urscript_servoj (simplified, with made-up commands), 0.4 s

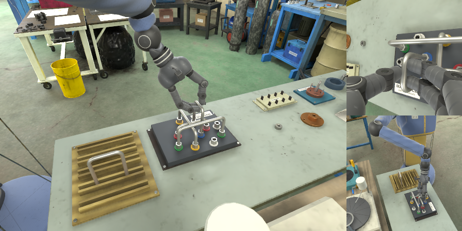R joints 104 25 -116 95 -68 -25 -26, 951 -156 151, 55 -20 -81, -84 -15 -53, 4, tips 0 -14 175, 15 13 177, -15 12 177. Torso joints 624. Camera 759 -699 562, 15 76 -63, 98 -20 -1
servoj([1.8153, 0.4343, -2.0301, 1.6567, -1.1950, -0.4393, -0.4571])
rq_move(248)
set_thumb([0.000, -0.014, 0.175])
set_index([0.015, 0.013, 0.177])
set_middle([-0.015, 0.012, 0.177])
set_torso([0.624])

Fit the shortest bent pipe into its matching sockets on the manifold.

servoj([1.8120, 0.4343, -2.0310, 1.6584, -1.1943, -0.4429, -0.4549])
rq_move(255)
set_thumb([0.000, 0.005, 0.166])
set_index([0.015, -0.003, 0.169])
set_middle([-0.015, -0.003, 0.171])
